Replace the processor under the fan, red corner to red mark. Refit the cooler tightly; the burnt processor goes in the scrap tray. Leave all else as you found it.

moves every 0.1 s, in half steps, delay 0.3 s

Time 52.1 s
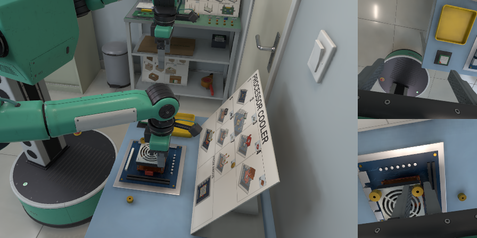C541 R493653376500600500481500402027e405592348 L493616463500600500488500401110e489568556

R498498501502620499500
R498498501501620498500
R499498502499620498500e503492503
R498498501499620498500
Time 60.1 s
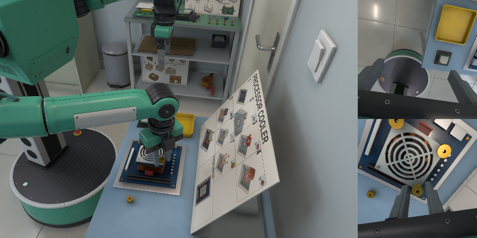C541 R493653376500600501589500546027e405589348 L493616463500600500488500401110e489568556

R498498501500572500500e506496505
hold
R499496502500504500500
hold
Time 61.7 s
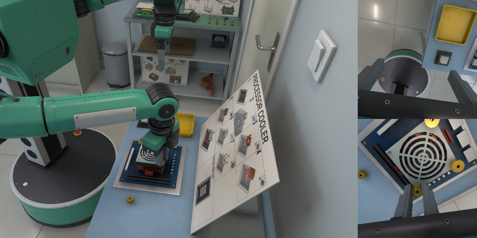C541 R493653376500600500543500590017e405589348 L493616464500600500488500401110e489568556

R499498502499382502500
R499498502498382501500e507502504
R499498502500382500500 Le502504499
R499498502500382500500e503498503
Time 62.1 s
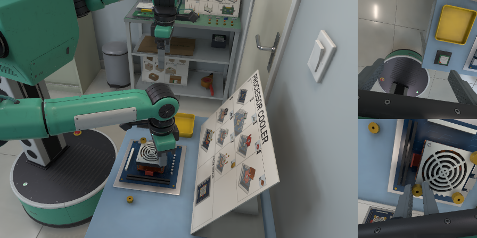C541 R493653376500600500461500592017e405590348 L493616463500600500488500401110e489568556

R499498502498382501500
R499498502499382502500
R499498502499382502500
R499498502501380502500
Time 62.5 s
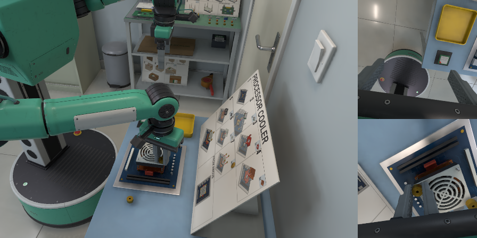C541 R493653376500600500405500531017e405591348 L493616463500600500488500401110e489568556

R499498502501382502500
R498498501500382500500
R498498501500382500500e505500503
R498496501500382500500
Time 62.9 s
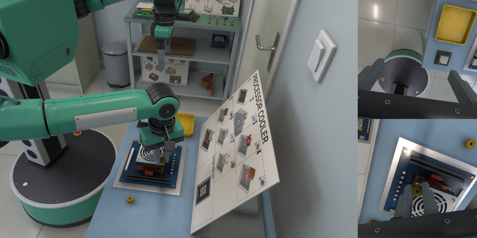C541 R493653376500600500414500449017e405591348 L493616463500600500488500401110e489569556

R499492502498390501500
R497494503498430501500
R499494502500472500500
hold
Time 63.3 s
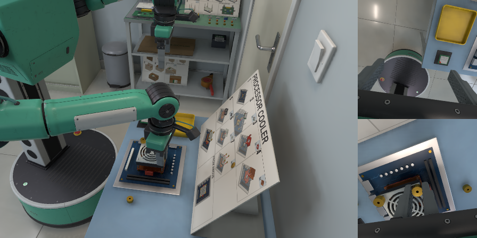C541 R493652376500600500481500402017e405591348 L493616464500600501488500401110e489568556

R498498501500500500500
R498496501500504500500
R498486501500520500500
R494474495500540500500
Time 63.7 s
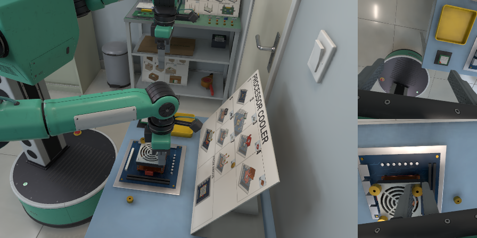C541 R493652376500600500503500400017e405591348 L493616463500600500488500401110e489568556

R485476479500564500500
R477484459500584500500
R469492440500600500500
R465496431499610498500e461494476
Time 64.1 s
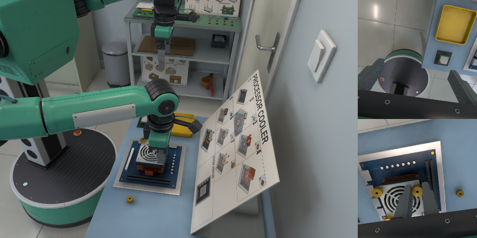C541 R493649375500600500483500401017e405590348 L493616463500600500488500401110e489568556

R463504434499614498500e460496477
R468512441499614498500
R473524452500614500500
R480538462500614500500
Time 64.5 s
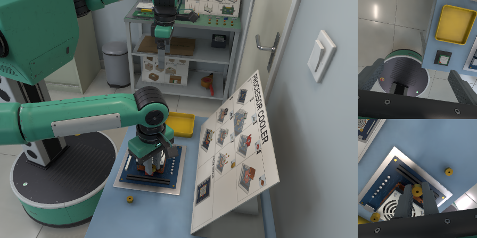C541 R487648363500600500421500438017e397589343 L493616463500600500488500401110e489568556

R487554479499616498500
R493564490499614498500
R496564499499600498500e509524503
R498554501499578498500e507518504
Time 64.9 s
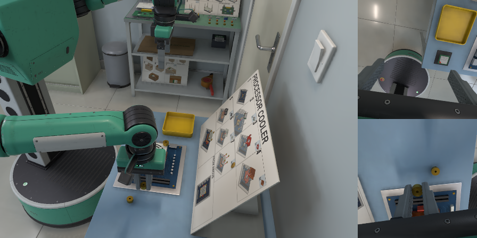C541 R482654353499600500401500516017e391591340 L493616463500600500488500401110e489568556

R499538502499546498500
R499522502
R499508502
R499502502500500500500
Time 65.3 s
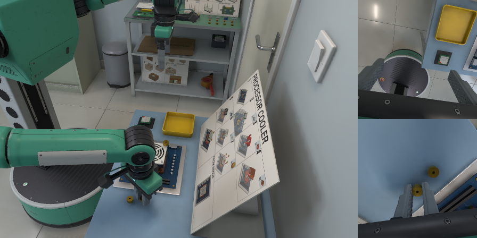C541 R481667352500600500431500573017e391596340 L493616463500600501488500401110e489568556

hold
hold
R498500501500500500511
hold
hold
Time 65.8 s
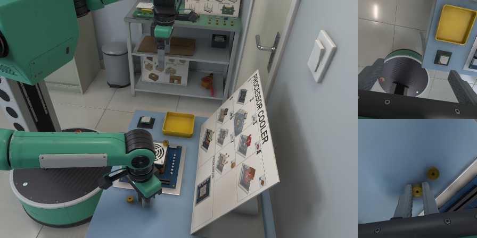C541 R481669352500600500434500575017e391597340 L493616463500600500488500401110e489568556

R499498502
R499490502500508500500
R499476502500524500500
R501450502500548500500
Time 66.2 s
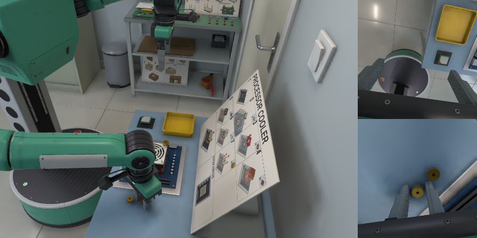C541 R481669352500600500434500575028e391597340 L493616463500600501488500401110e489568556

R499422502500576500500
R501408510499598498500
R504412522499610498500
R512430540499614498500e525466513
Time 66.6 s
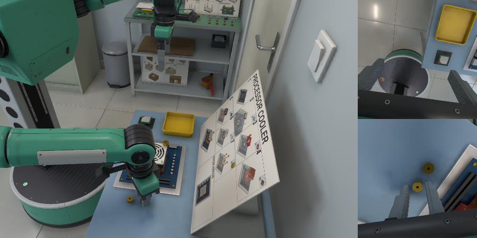C541 R481663352500600500454500589028e391596340 L493616463500600501488501401110e489568556

R520452561500614500500e533472519
R526474580500614500500e545482526
R529488596500616500500
R531496603499614498500
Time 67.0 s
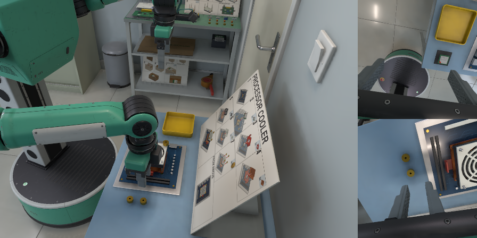C541 R483647358500600500530500596028e391588340 L493616463500600501488501401110e489568556

R534498605499614498500
R532500599499612498500
R528504588501604498500
R520514565501590498500e541498533
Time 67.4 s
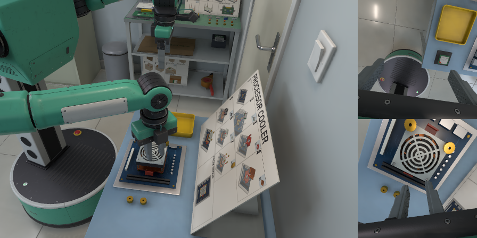C541 R490645377500600500590500543028e401585346 L493616463500600501488501401110e489568556

R511528536502572499500e528504523
R502534514500556500500e516514512
R499534504500542500500
R499524502501528498500
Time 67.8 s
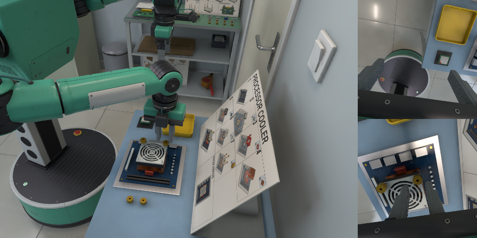C541 R495647393500600500597500474028e411585353 L493616464500600500488500401110e489568556

R496512501
R496500499500504500500
hold
R500498500
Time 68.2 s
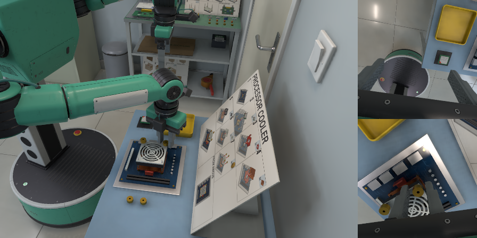C541 R495654395500600500586500449028e413587355 L493616463500600500488500401110e489568556

hold
R498498501500474500481
R500498500500430500500
R500498500500398500500
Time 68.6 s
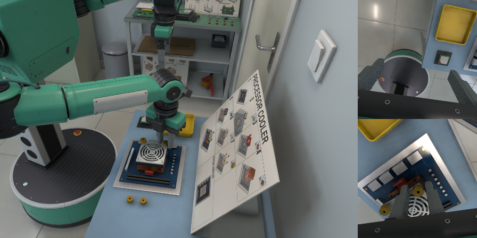C541 R495654394500600500586500449028e413587354 L493616464500600500488500401110e489568556

R498498501500386500500
R498498501498382501500
R498498501498382501500
R498498501499384502500
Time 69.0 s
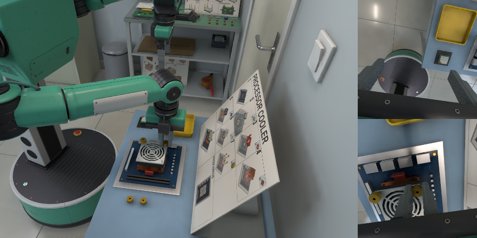C541 R495654394500600500600500498016e413588354 L493616464500600500488500401110e489568556

R498498501499386502500e506502505
R500498500501384502500
R501498502500384500500
R501498502500384500500
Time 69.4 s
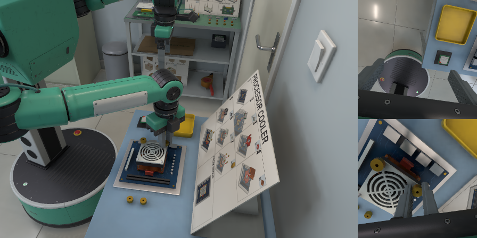C541 R495653394500600500568500574016e412590354 L493616463500600500488500401110e489568556

R501498502500384500500
R501498502498386501500
R499498502498384501500
R499498502500384500500e503496503
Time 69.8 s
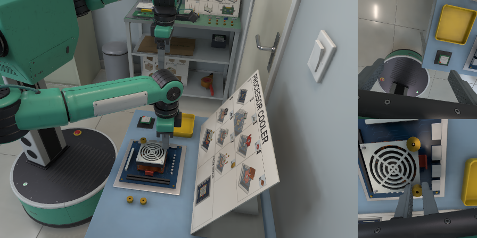C541 R495653394500600500491500600016e412590354 L493616463500600500488500401110e490568556

R499498502500384500500
R499498502500384500500
R499498502501382502500
R499498502499384502500
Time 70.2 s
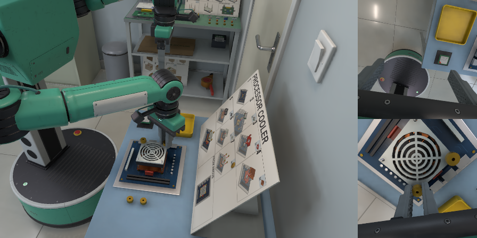C541 R495653394500600500421500561016e412590354 L493616463500600500488500401110e489568556

R499498502499384502500
R499498502499384502500
R499498502501384502500
R499498502501384502500
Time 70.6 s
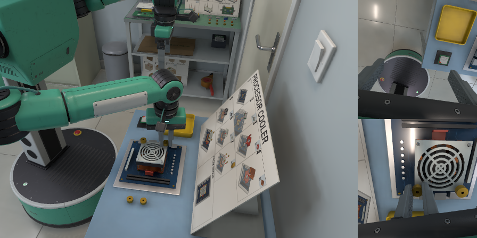C541 R496653394500600500402500482016e412591354 L493616463500600500488500401110e489568556

R499498502501384502500e506500505
R499498502499384502500
R499498502498384501500
R499498502498408501500
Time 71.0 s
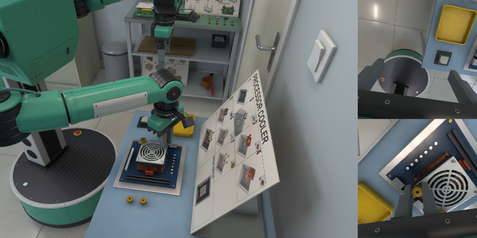C541 R496653394500600500447500415016e412592354 L493616463500600500488500401110e489568556

R499498502500454500500
hold
R499498502500498500500
hold
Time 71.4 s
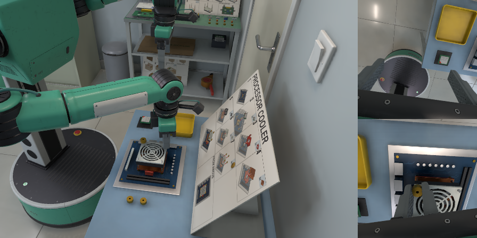C541 R496653394500600500516500401016e412592354 L493616463500600501488500401110e489568556

hold
R499498502500548500511
R499498502500596500500
R498498501499620498500
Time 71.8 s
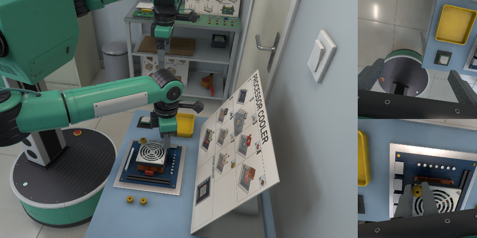C541 R496653394500600500518500402016e412592354 L493616463500600500488500401110e489568556

R498498501499622498500e503496503
R498498501501620498500
R498496501501618498500
R496498501502620499500
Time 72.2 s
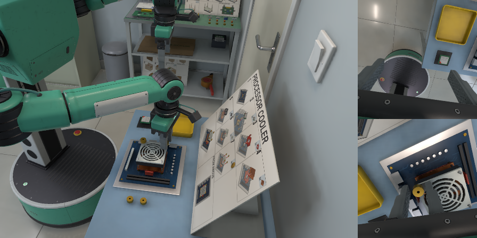C541 R496653394500600499454499411027e413592354 L493616464500600500488500401110e489568556

R496498501500620500500
R498498501499620498500e503494503
R498498501499618498500
R498498501501620498500
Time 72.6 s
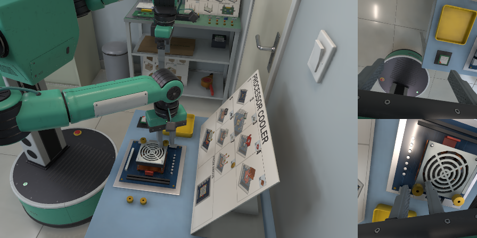C541 R496653394500600500403500477027e412591354 L493616464500600500488500401110e489568556

R498498501501618498500
R500498500499620498500
R498498501500620500500
R498498501500618500500e506492507
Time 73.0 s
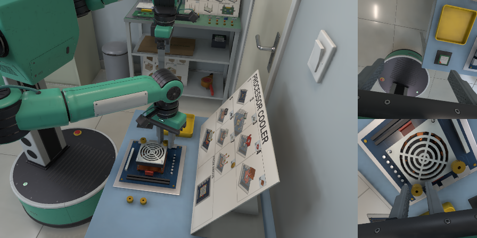C541 R495653394500600500419500559027e412590354 L493616464500600500488500401110e489568556

R498498501499618498500
R498496501499618498500
R498496501501620498500
R498498501499620498500
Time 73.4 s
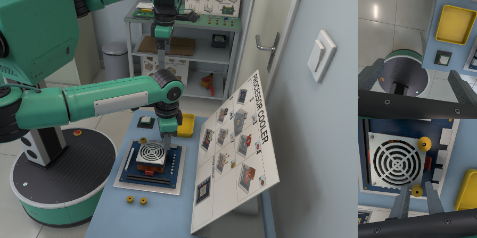C541 R496654394499600500492500600027e413590354 L493616463500600500488500401110e489568556

R499498502499620498500
R499498502499620498500
R498498501501620498500
R498498501502618499500
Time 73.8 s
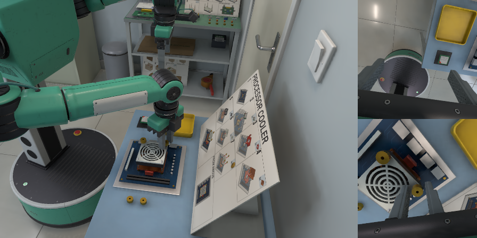C541 R495653394500600500570500572027e412589354 L493616463500600500488500401110e489569556

R498498501500620500500
R498498501500620500500e506494505
R498498501499610498500
R498498501499572498500
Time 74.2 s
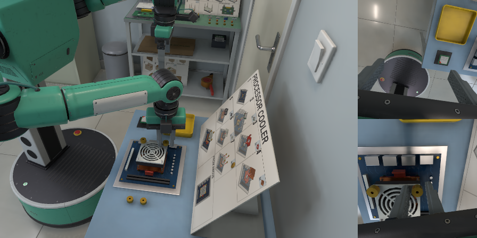C541 R496653394500600500600500493027e412589354 L493616463500600500488500401110e489569556

R498500501500530500500
hold
hold
R496498501500450500482
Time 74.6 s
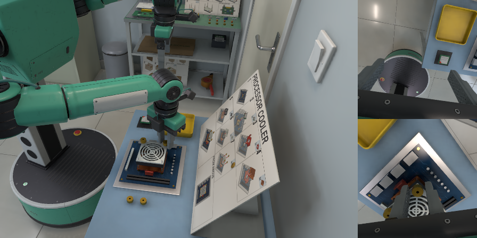C541 R496653394500600500576500435027e413587354 L493616464500600501488500401110e489568556

R496498501500404500500
R498498501500382500500
R498498501501380502500
R498498501499380502500
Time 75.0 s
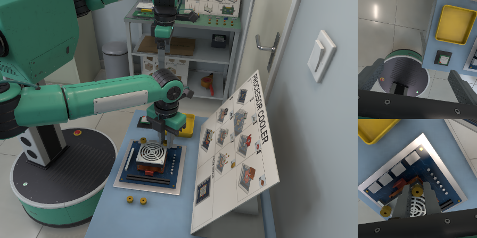C541 R496653394500600500588500453017e413588354 L493616464500600500488500401110e489568556

R498498501498382501500e506500505
R498498501500380500500
R498498501500380500500
R498498501498382501500
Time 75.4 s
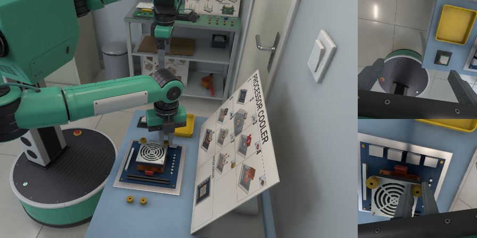C541 R495653394500600500593500536016e413589354 L493616464500600500488500401110e489568556

R499498502498380501500
R499498502498380501500
R499498502498380501500
R499498502499380502500e506502505
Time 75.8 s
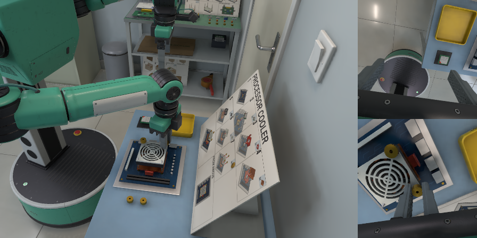C541 R495653394500600500533500594016e412589354 L493616463500600500488500401110e489568556

R499498502501380502500
R499498502500380500500
R499498502500380500500
R499498502500382500500
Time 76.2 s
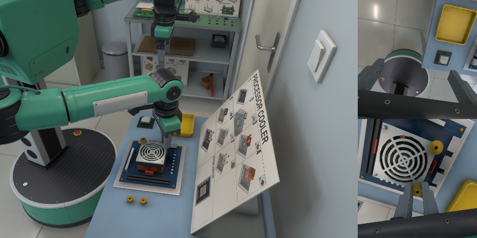C541 R495653394500600500451500587016e412590354 L493616463500600500488500401110e490568556

R499498502501380502500
R499498502499380502500
R499498502498380501500
R499498502500382500500
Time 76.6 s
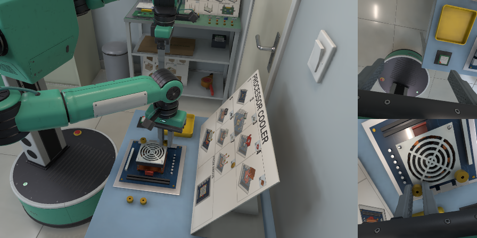C541 R495653394500600500402500519016e412591354 L493616463500600500488500401110e490567556

R499498502501380502500e506498507
R499498502501380502500
R499498502498380501500
R499498502498380501500
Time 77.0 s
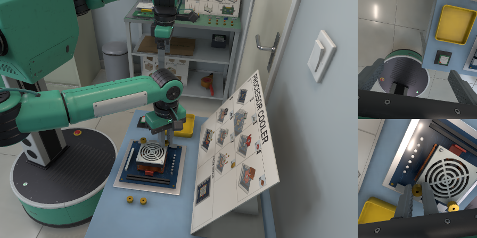C541 R496653394500600500421500438016e412592354 L493616463500600500488500401110e490567556

R499498502498390501500
R499498502501428502500
R499498502500472500500
hold
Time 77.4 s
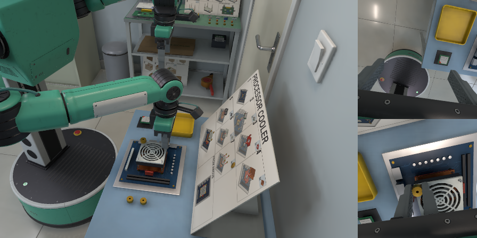C541 R496653394500600500496500400016e412592354 L493616463500600500488500401110e489568556

hold
R499498502500548500511
R499498502500596500500
R499498502499618498500
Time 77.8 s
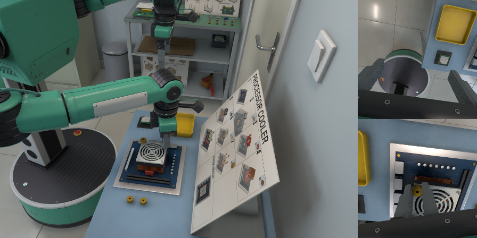C541 R496653394500600500517500402016e412592354 L493616463500600500488500401110e489568556

R498498501499620498500
R498498499501620498500
R498498499501620498500e502498501
R498500501500620500500
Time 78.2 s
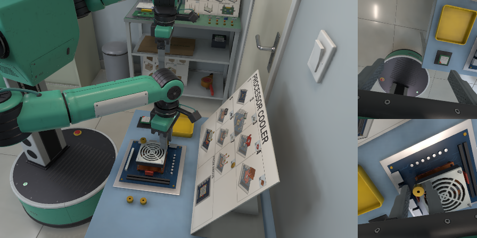C541 R496653394500600500455500411027e413592354 L493616464500600500488500401110e489568556

R499498502500622500500
R498500501499620498500
R498496501499618498500e503498503 L498498501
R498498501501620498500
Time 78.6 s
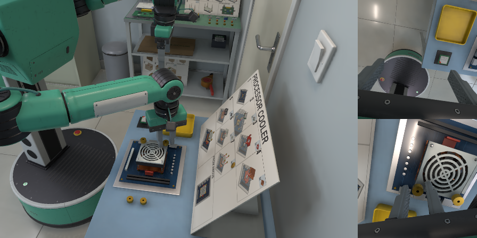C541 R496653394500600500403500477027e413591354 L493616464500600500488500401110e489568556

R498498501501620498500
R498496501499620498500e503494503
R498498501500620500500
R498498501500620500500
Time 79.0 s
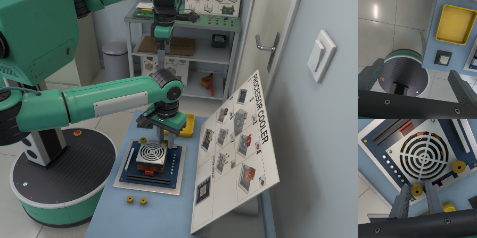C541 R496653394500600500419500559027e412591354 L493616464500600500488500401110e489569556

R498498501499620498500
R498498501499618498500
R498498501501618498500e503492503
R498498501501618498500
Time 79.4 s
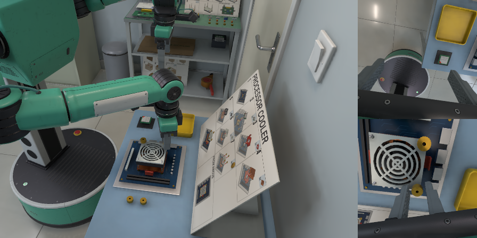C541 R496653394500600500492500600027e413590354 L493616464500600500488500401110e489568556

R499496502499620498500
R498496501500620500500
R498498501500620500500
R498498501502620499500
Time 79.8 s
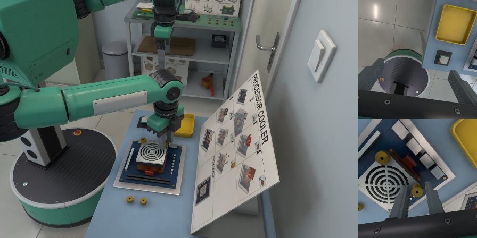C541 R496653394500600500570500571027e412589354 L493616463500600500488500401110e489569556

R499498502501618498500
R498498501499620498500
R498498501500612500500
R498498501500572500500
